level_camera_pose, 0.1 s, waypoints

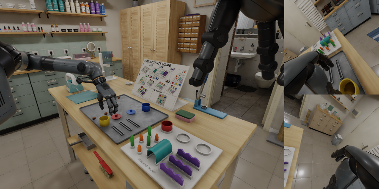R 133 55 202, 0 100 -1, 99 0 12, 96, tips 17 -13 122, 29 106 123, 6 107 125, -18 107 121. L -185 361 690, 0 100 0, -77 0 63, 68, tips 17 -4 123, 27 -89 125, 6 -89 125, -13 -41 67. Camera 1319, -1 38 93, 100 1 0
R533514301500600499599500512096t500500500i500500500m500500500r500500500 L454590423500600500423500563068t500500500i500500500m500500500r500500500

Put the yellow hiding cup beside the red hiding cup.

L449592423499600499430500572069
